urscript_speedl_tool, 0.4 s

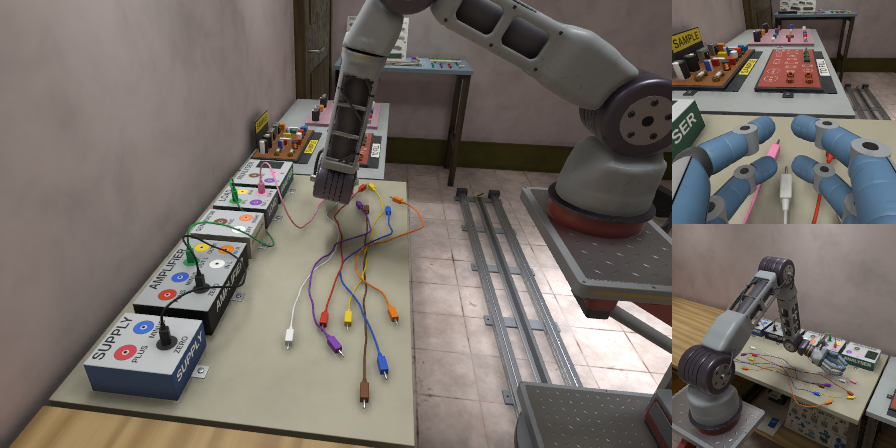R 13 438 1037, 4 31 95, 100 0 -4, 12, tips 18 -14 146, 18 14 147, -18 14 147, -18 -14 147. Base. Camera 514, 1 49 87, 100 -2 0

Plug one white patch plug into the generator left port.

speedl(in_tool([-0.018, 0.001, 0.002, -0.04, 0.00, 0.01]), a=5)
rq_move(232)
set_thumb([0.000, 0.000, 0.000])
set_index([0.000, 0.000, 0.000])
set_middle([0.000, 0.000, 0.000])
set_ring([0.000, 0.000, 0.000])
set_base([0.000, 0.000, 0.000])
